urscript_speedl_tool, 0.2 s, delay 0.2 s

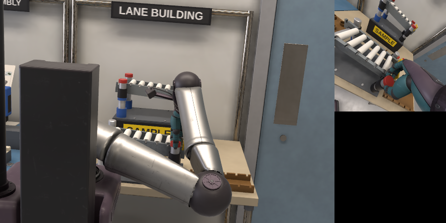R 55 408 1281, -3 100 2, 7 -1 100, 24, tips 14 26 124, 25 65 125, 5 66 124, -10 43 56, -22 42 51. Camera 1408, 2 23 97, 100 -7 0

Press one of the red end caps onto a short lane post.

speedl(in_tool([0.000, 0.000, 0.000, 0.00, 0.00, 0.00]), a=5)
rq_move(189)
set_thumb([-0.010, -0.106, 0.025])
set_index([0.010, 0.056, 0.015])
set_middle([-0.004, 0.051, 0.015])
set_ring([0.000, 0.000, 0.000])
set_little([0.000, 0.000, 0.000])
